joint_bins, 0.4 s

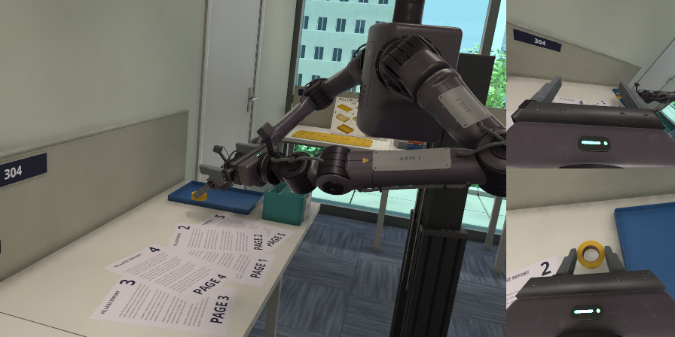R joints 48 51 -93 82 1 -40 -81, 602 -304 85, 73 -15 -67, -20 -98 0, 52. L joints -48 49 19 127 -9 16 -119, 453 243 348, 82 -57 -7, -53 -80 30, 110. Torso joints 826. Base. Camera 305 1292 602, 7 -97 -25, -99 -10 9

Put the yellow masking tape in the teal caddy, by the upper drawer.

124 176 123 189 141 115 120 99 128 128 128 128 128 128 128 255 128 128 128 128
